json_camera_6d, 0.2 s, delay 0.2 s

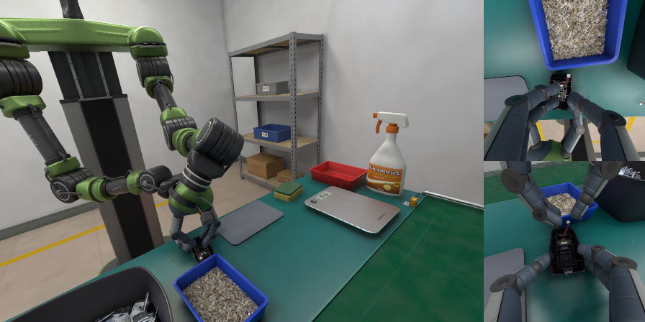R -110 206 556, 39 74 -54, -91 21 -35, 39, tips 0 -27 144, 12 27 146, -12 31 147. L -101 179 494, 2 89 45, -88 23 -41, 12, tips 0 15 145, 12 -14 147, -12 -15 147. Camera 390, -9 -94 -33
{"right": {"position": [-0.110, 0.206, 0.556], "rotation": [0.147, -0.632, -0.761, -0.911, 0.214, -0.353], "gripper": 0.039, "thumb": [0.000, -0.027, 0.144], "index": [0.012, 0.027, 0.146], "middle": [-0.012, 0.031, 0.147]}, "left": {"position": [-0.101, 0.179, 0.494], "rotation": [0.472, 0.385, -0.793, -0.881, 0.230, -0.413], "gripper": 0.012, "thumb": [0.000, 0.015, 0.145], "index": [0.012, -0.014, 0.147], "middle": [-0.012, -0.015, 0.147]}}

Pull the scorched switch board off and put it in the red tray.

{"right": {"position": [-0.110, 0.206, 0.556], "rotation": [0.147, -0.631, -0.762, -0.911, 0.215, -0.353], "gripper": 0.024, "thumb": [0.000, -0.014, 0.141], "index": [0.012, 0.017, 0.144], "middle": [-0.012, 0.016, 0.143]}, "left": {"position": [-0.099, 0.202, 0.502], "rotation": [0.526, 0.368, -0.766, -0.850, 0.250, -0.464], "gripper": 0.012, "thumb": [0.000, 0.015, 0.145], "index": [0.012, -0.014, 0.146], "middle": [-0.012, -0.015, 0.146]}}
